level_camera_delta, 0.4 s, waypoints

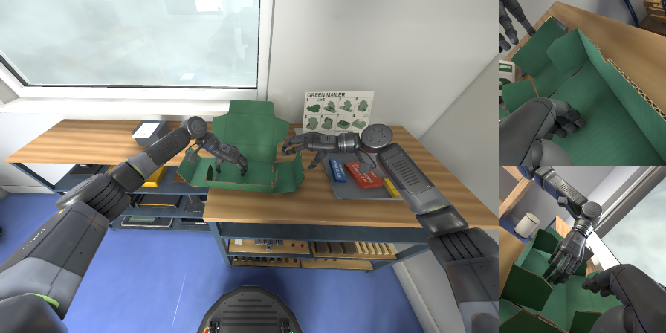R 169 412 415, -43 88 21, -86 -46 20, 96, tips 15 -12 123, 21 101 126, 4 106 125, -12 107 121, -28 104 102. L -76 503 438, 2 100 6, -99 1 11, 80, tips 15 2 124, 21 -94 125, 4 -93 125, -12 -93 122, -28 -95 107. Base. Head 0 42. Camera 520, 0 73 68, 100 0 0

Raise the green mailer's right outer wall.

R501510500502500508500t500500500i500504498l500500500 L499515499499500499485t500496501i500501500m500500500r500500500l500500500
